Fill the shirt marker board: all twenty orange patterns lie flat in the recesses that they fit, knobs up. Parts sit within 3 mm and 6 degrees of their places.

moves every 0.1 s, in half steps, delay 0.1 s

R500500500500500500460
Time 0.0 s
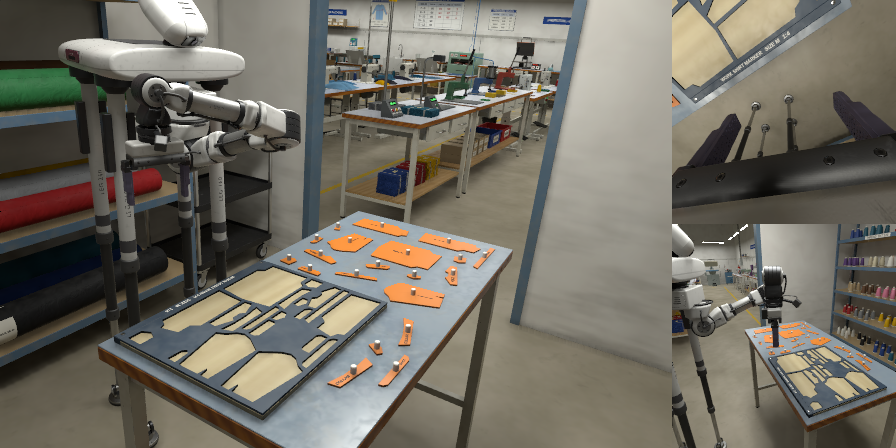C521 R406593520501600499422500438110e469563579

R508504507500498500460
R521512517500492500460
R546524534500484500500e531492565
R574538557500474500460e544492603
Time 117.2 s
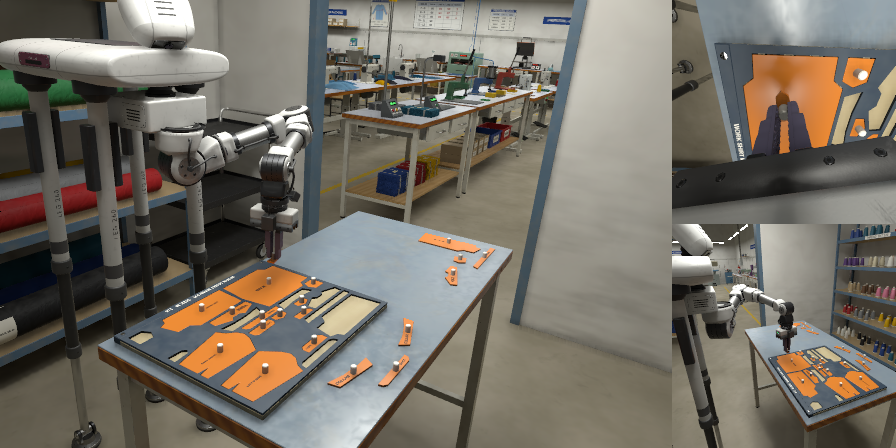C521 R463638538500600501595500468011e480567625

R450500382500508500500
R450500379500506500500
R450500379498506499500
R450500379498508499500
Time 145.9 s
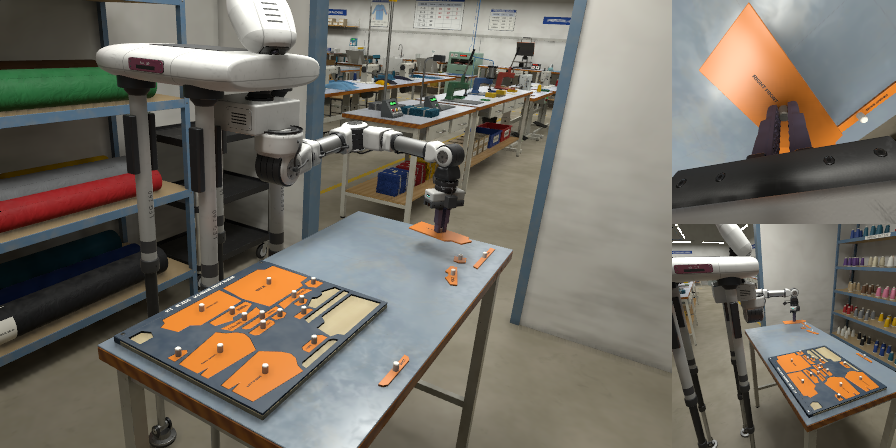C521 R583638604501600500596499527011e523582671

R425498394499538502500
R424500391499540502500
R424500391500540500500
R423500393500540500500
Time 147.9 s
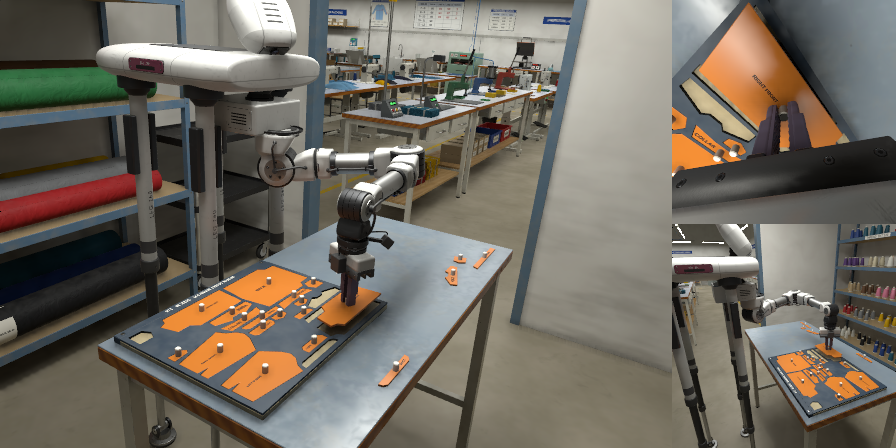C521 R514647505500600499554499416011e553584587

R500516500
hold
hold
hold
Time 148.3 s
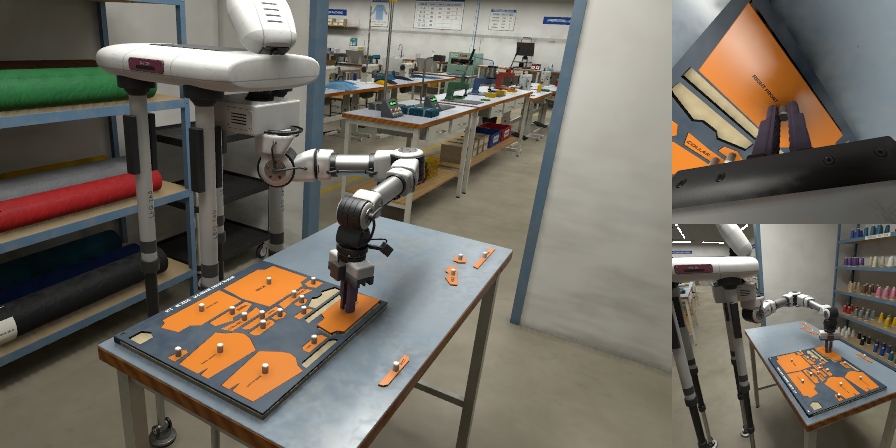C521 R514649505500600499554499416011e553585587

R502500501500502500500
R502502501
R502504501
R500504500
R500508500
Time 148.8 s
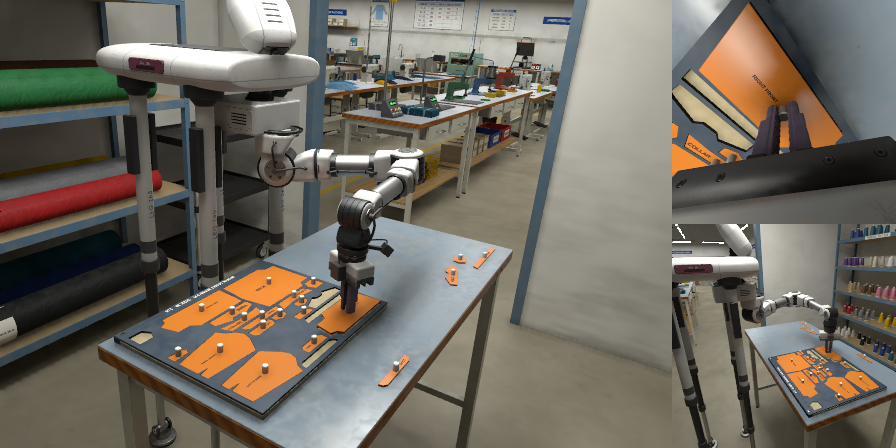C521 R514650505500600499554499416011e553585587

R500510500
R500506500
hold
hold
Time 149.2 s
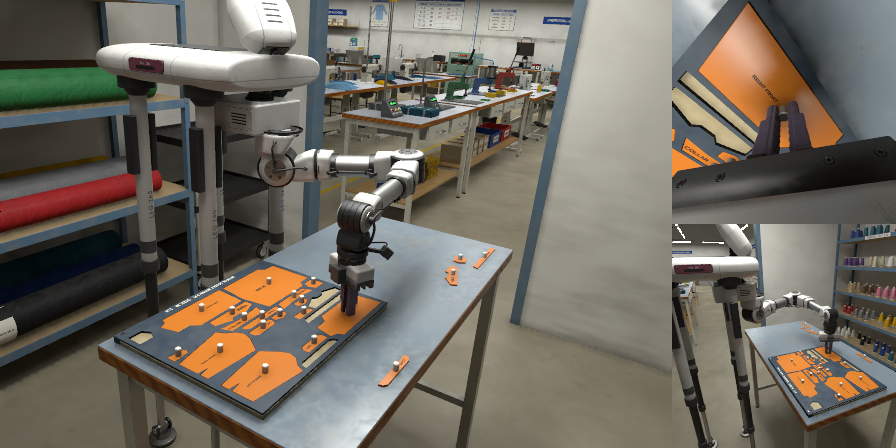C521 R514651505500600499554499416011e553586587

R500502500500500500523
hold
hold
hold
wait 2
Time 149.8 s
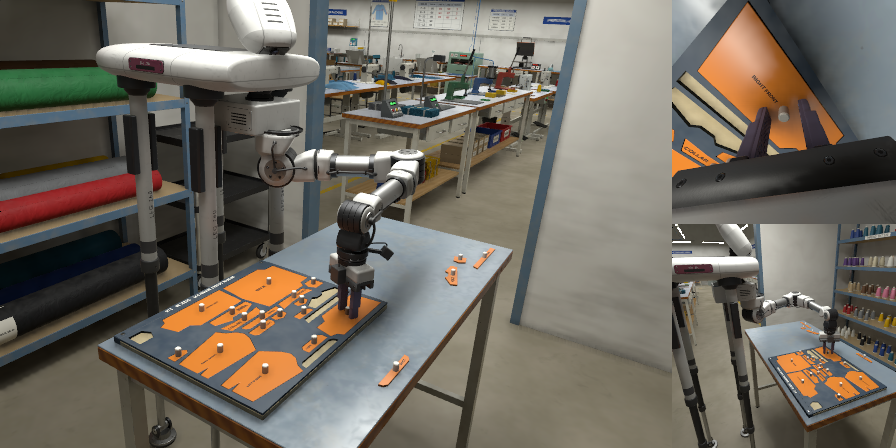C521 R514652505500600499554499416034e553586587

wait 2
R500472500
R503446497
R506450487500506500500
R513468472500516500500
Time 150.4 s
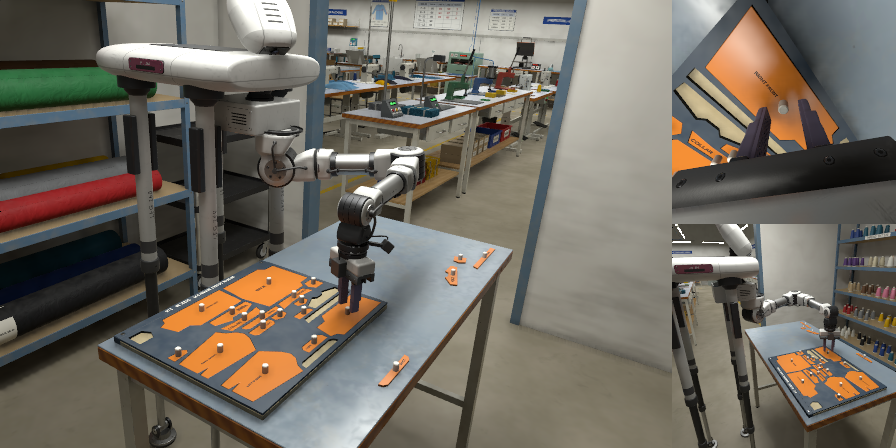C521 R514644505500600499553499415034e553582587

R527482447500530500500
R538490422500542500500
R542496410500548500500
R545500407501550498500
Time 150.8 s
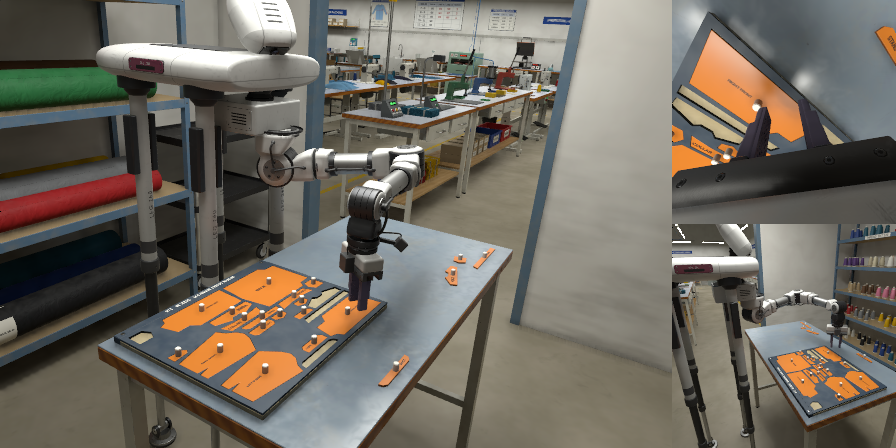C521 R520640492500600499530499405034e550582575

R545502407500552497500
R545506407498552499500
R545508407500550500500
R541510414500546500500
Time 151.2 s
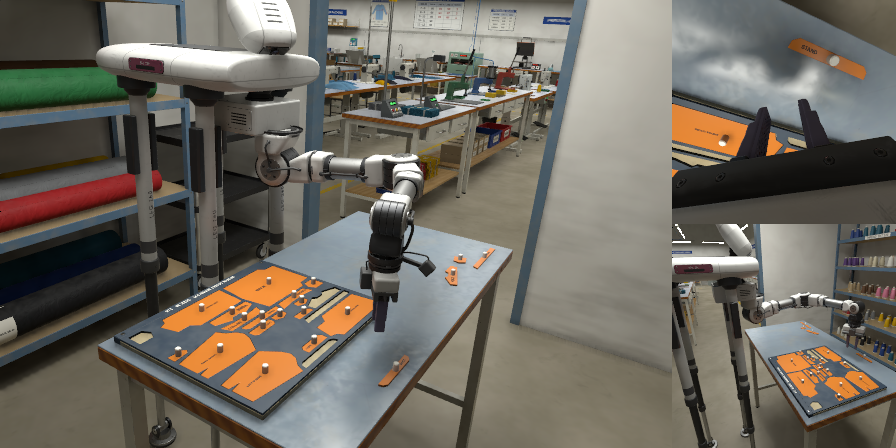C521 R530641471499600500492500400034e543585558

R530514437498534499500
R520516462498522499500
R511512481
R504506493498504499500
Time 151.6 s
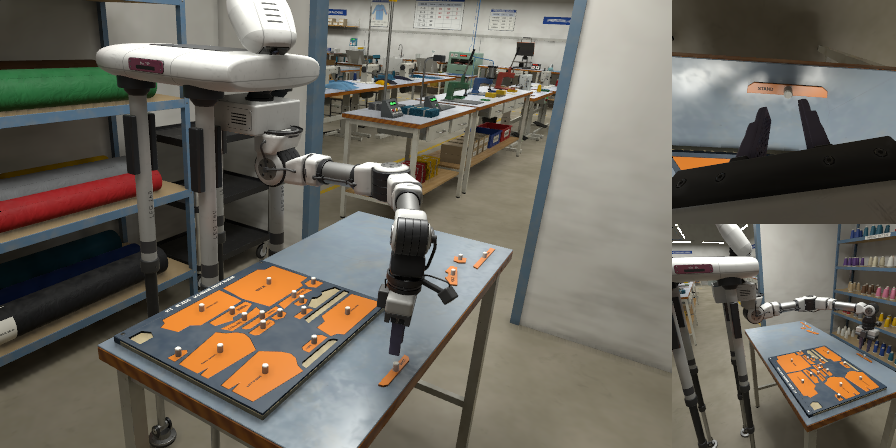C521 R536643459499600501470500405034e537587549

hold
hold
R500526500
R500550497498500499500
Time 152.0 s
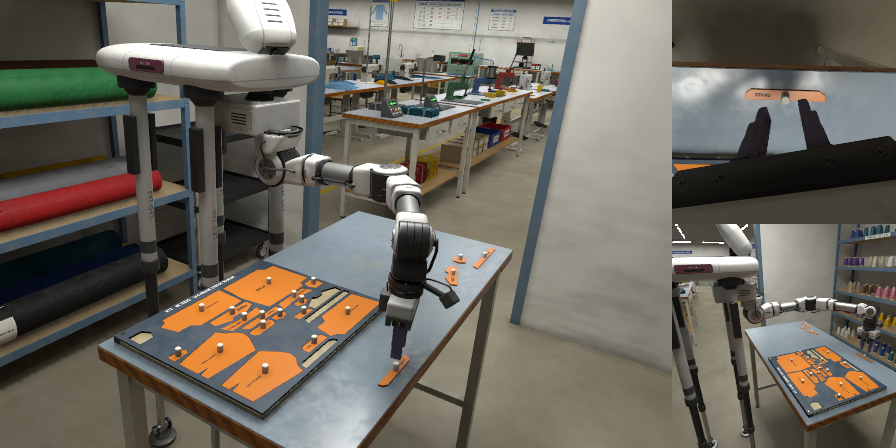C521 R536644459500600500469500405034e537588549

R500550497
R500532500
R499516502
hold
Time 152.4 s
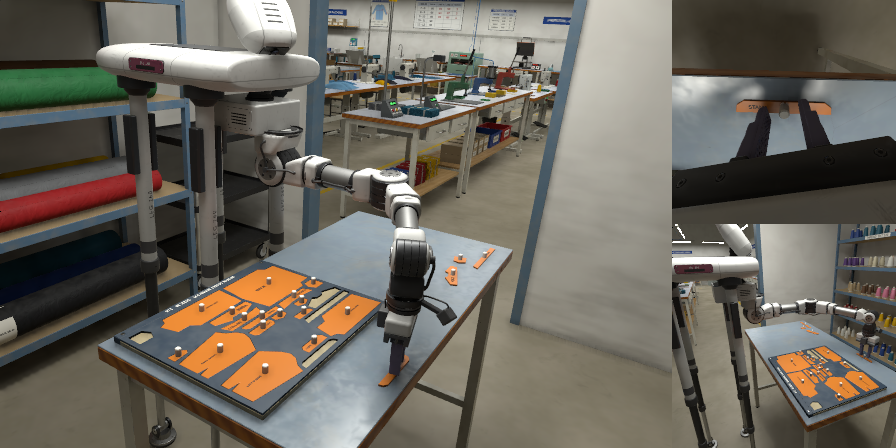C521 R536653459500600500469500405034e537592549

hold
R500500500500500500466
hold
hold
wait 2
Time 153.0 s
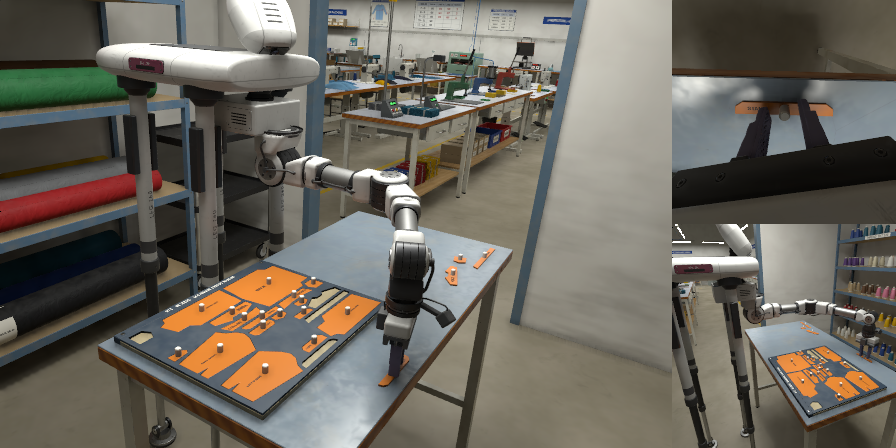C521 R536654459500600499469499405018e537592549

hold
hold
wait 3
R501470498
R501442498500498500500
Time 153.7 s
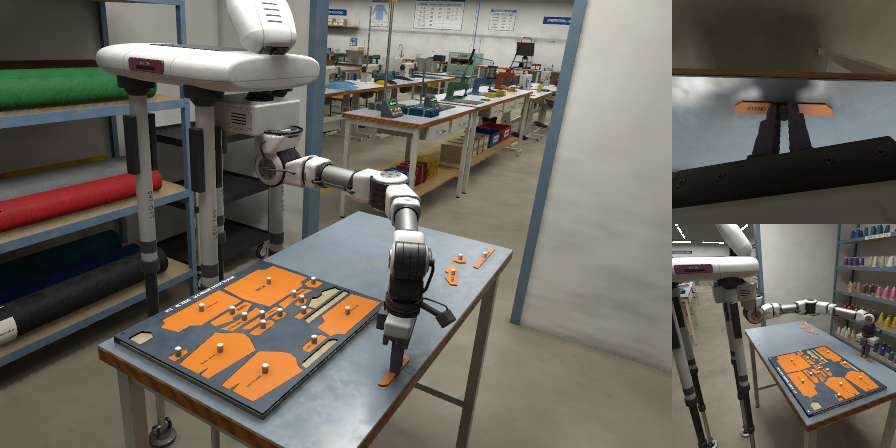C521 R536653459500600500469500405011e537591549

R496438502500488500500
R489452504500474500500
R480466504500450500500
R472476505500428500500
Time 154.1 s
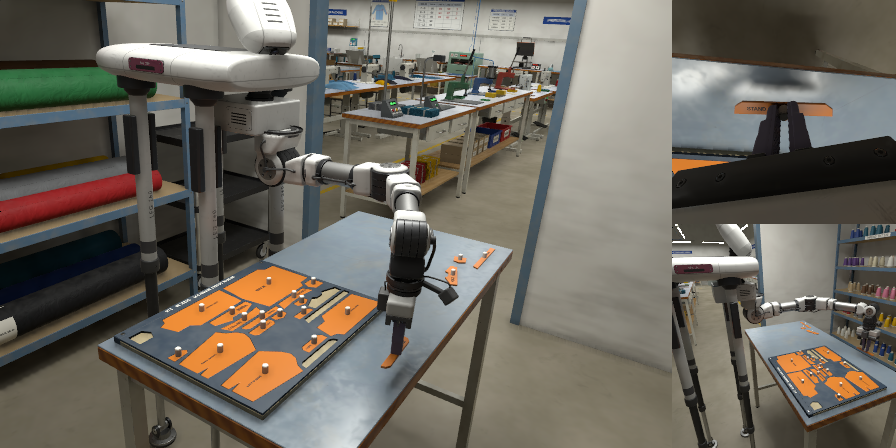C521 R534641459500600499483499401011e537585550

R465486507500418500500
R464494509502414501500
R464498509502414501500e502500501
R462498507500412500500
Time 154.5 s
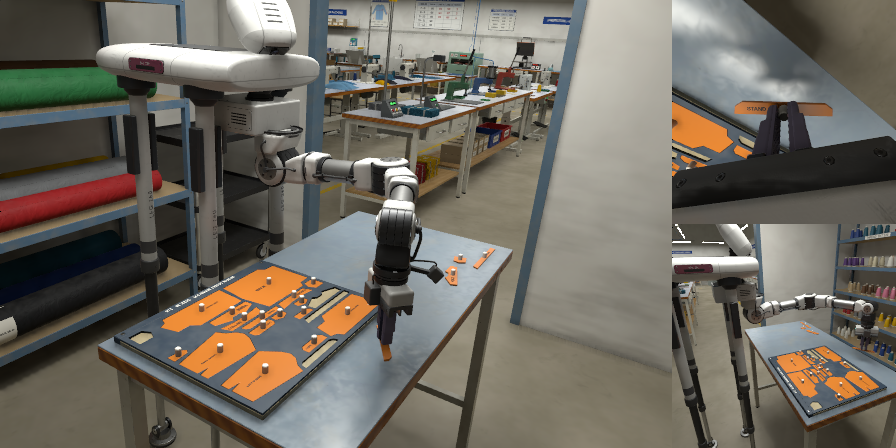C521 R527638461500600499544499410011e538583551

R462500507500412500500
R464500509500412500500
R464500509500412500500
R464500509500412500500
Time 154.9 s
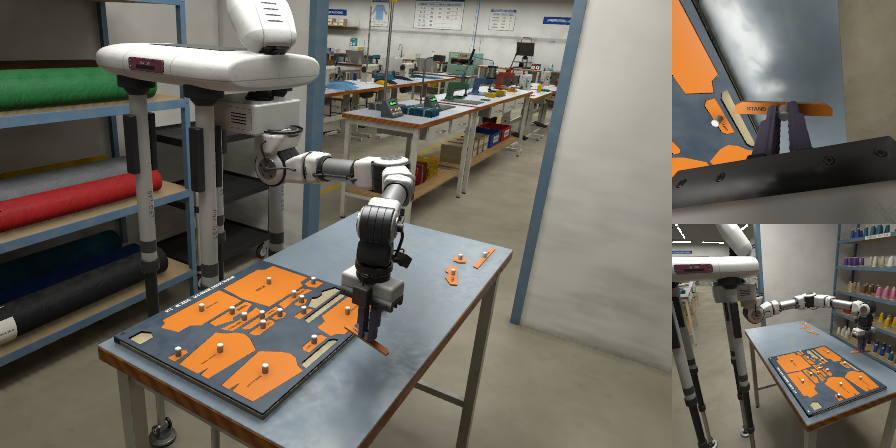C521 R518638463501600499593499464011e538582551

R464500509500414500500
R464500509500414500500
R464498509500412500500
R465498507500412500500
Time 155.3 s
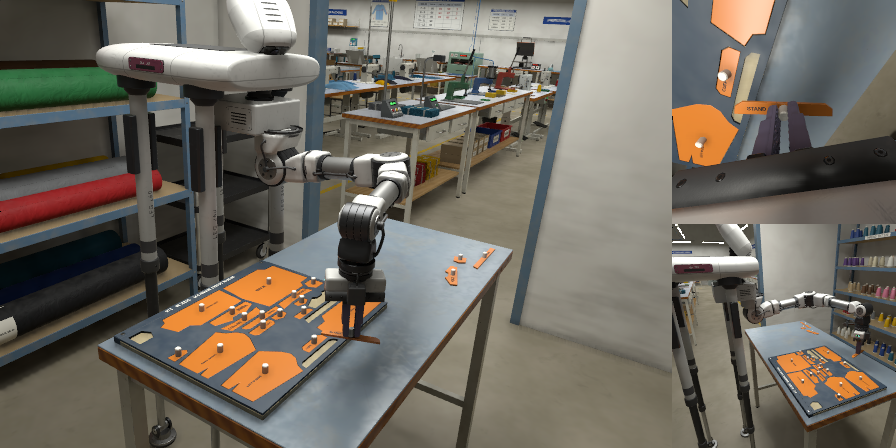C521 R511638464501600499598499520011e537579551

R464502509500412500500
R464506509499412502500
R465508507499414502500
R467512508502420501500
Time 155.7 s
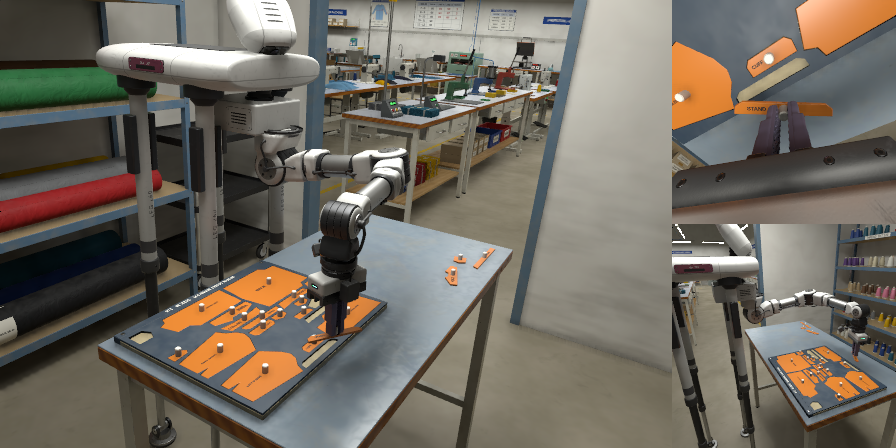C521 R502639466501600499559501581011e536577550

R475518505502442501500
R486526504500464500500
R495534503500482500500
R497538500
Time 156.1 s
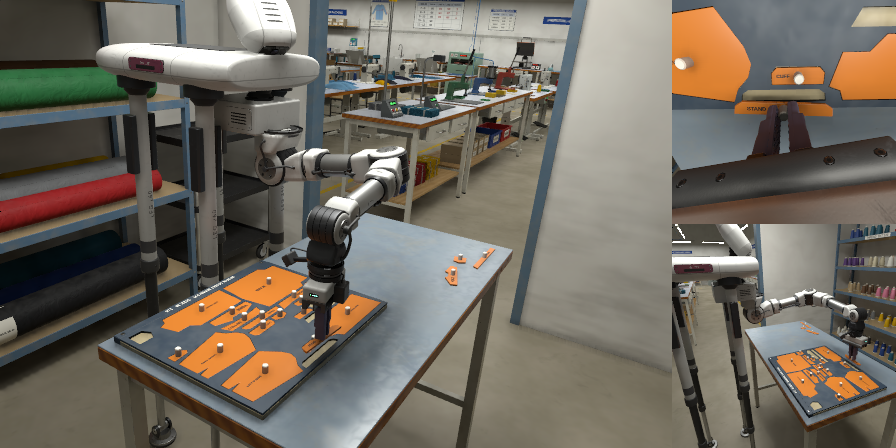C521 R499644467501600499531501595011e536578549

R500530500
R500516500
R500506500
hold
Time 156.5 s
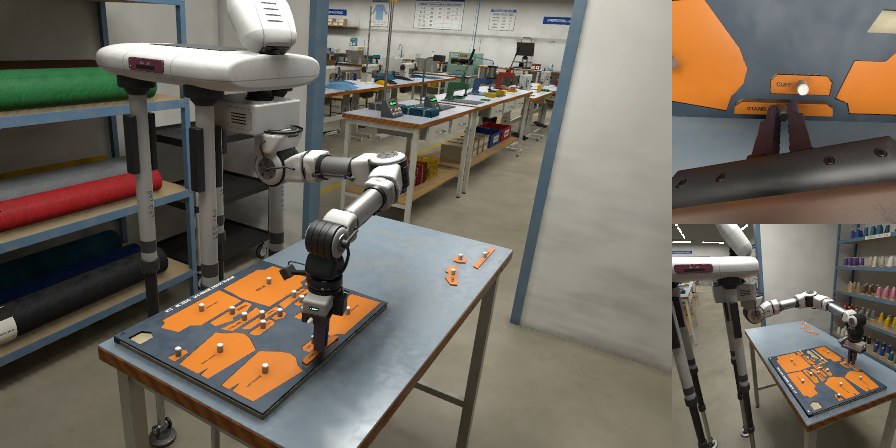C521 R499649467500600499531501595011e536580549

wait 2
R500500500
R499502502500498500500
R499508502
R500512500
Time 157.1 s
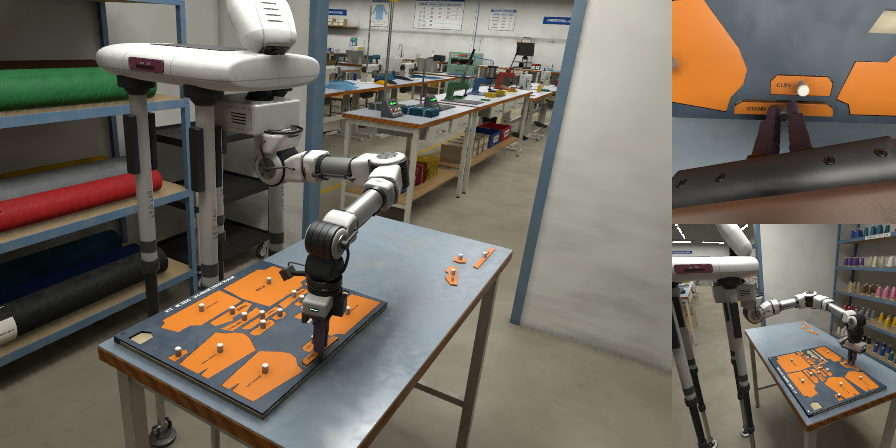C521 R498650467500600499530501595011e536580549

R500512500
R500508500
hold
hold
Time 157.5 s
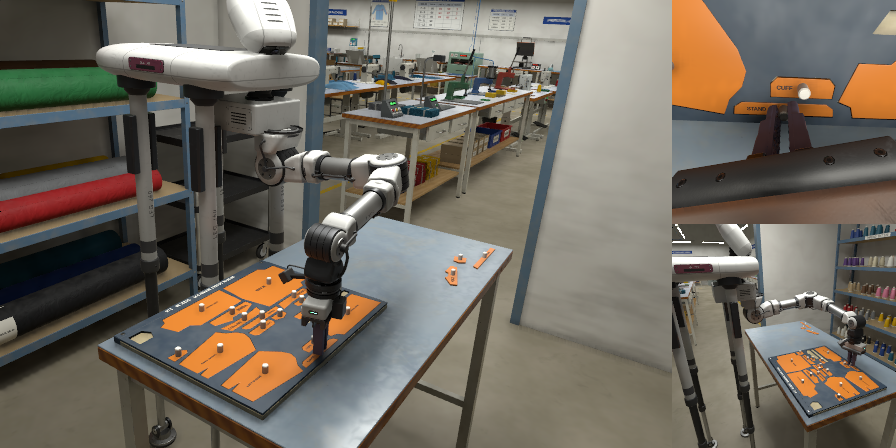C521 R498651467501600499530501595011e536581549

R500502500500500500523
hold
hold
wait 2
R500500500
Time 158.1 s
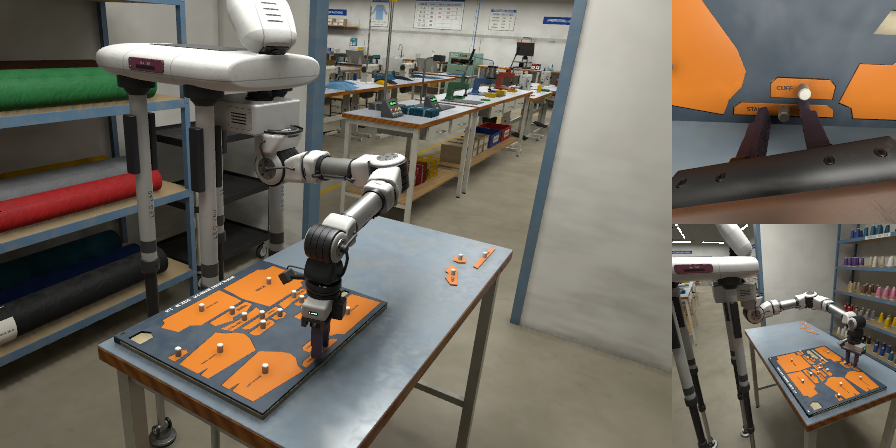C521 R498651467501600499530501595034e536581549

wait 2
R500474500
R503448503
R512450513
R525468529e521488534
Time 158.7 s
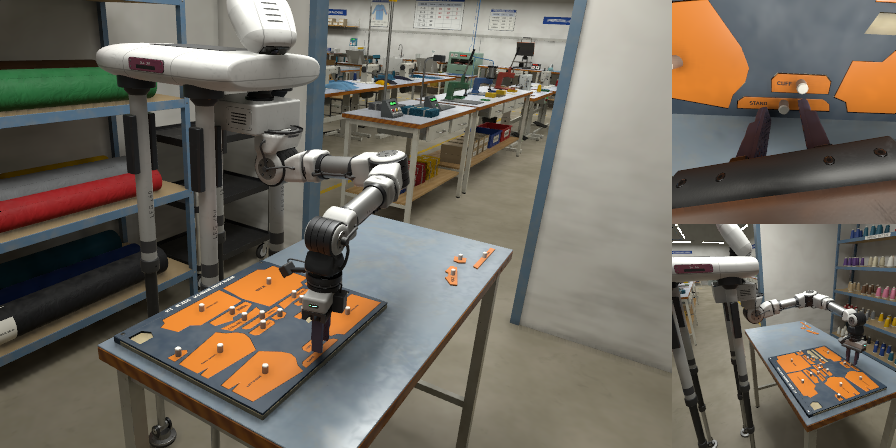C521 R499644468501600499530501595034e536577551

R551482554
R573488578
R584492592
R587494598
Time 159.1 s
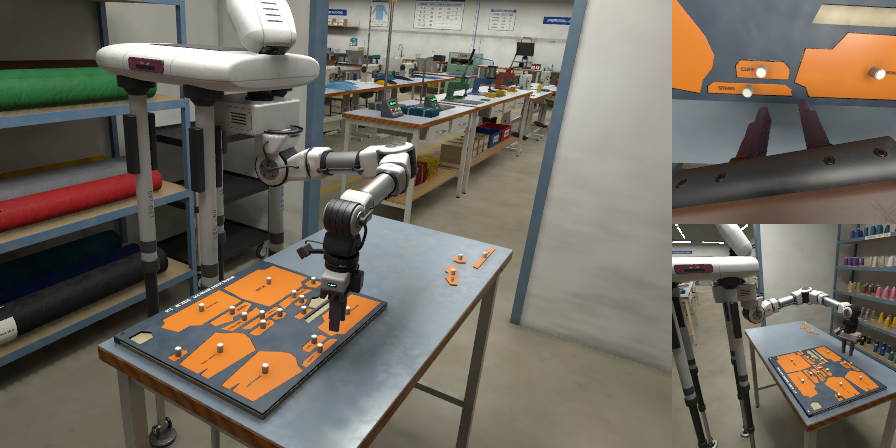C521 R511641481501600499530501595034e546575568

R587498598
R587500598
R587500598
R589500596e514510614
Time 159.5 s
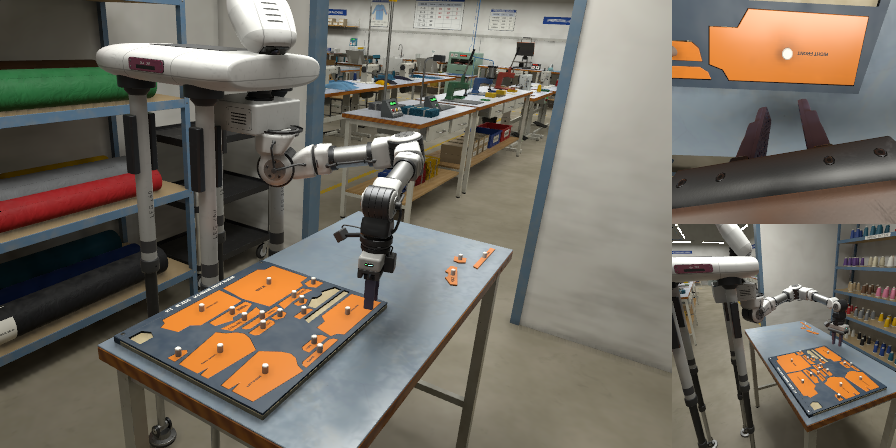C521 R530640503501600499530501595034e552573594

R589500596e505508609
R587502598e496502607
R587500598500500500500e490504602
R589500596
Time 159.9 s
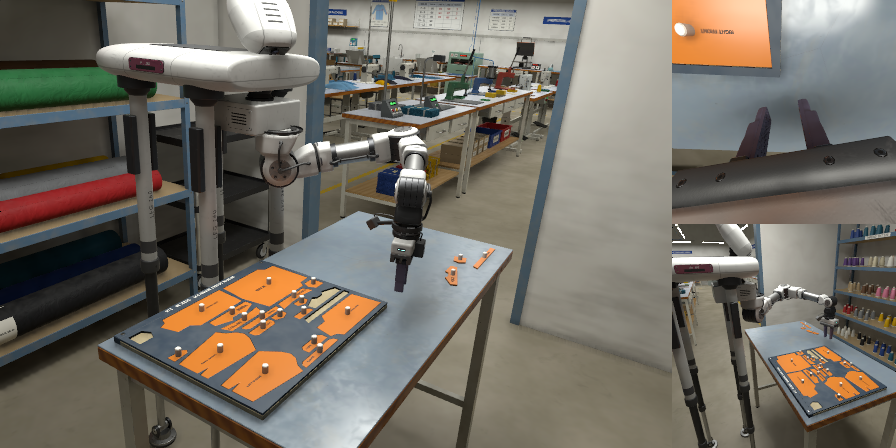C521 R550640524501600499530500595034e552575618

R589500596
R589500596502500501500
R587502598
R586504597
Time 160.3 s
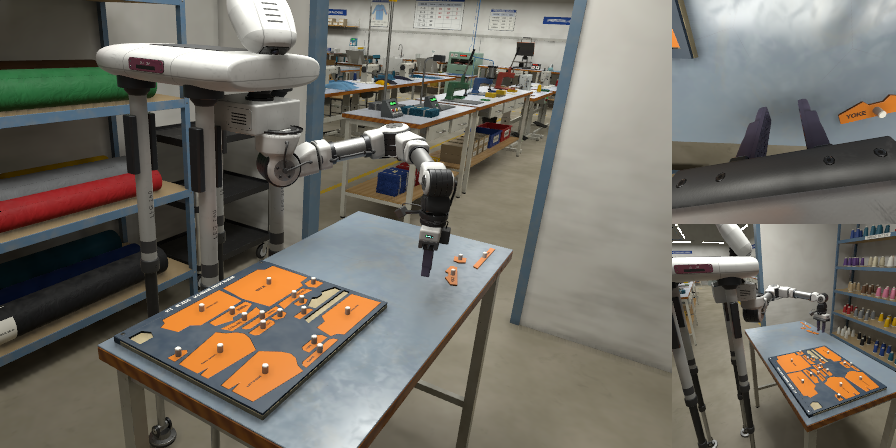C521 R569640546500600499530501595034e547576635

R584506595
R580508589
R559514566
R536516538
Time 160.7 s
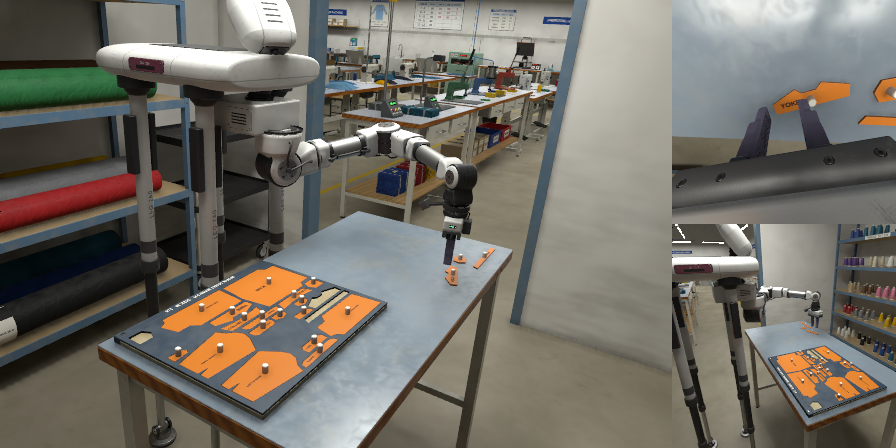C521 R587642566500600500530500595034e543578645

R517510517
hold
hold
hold
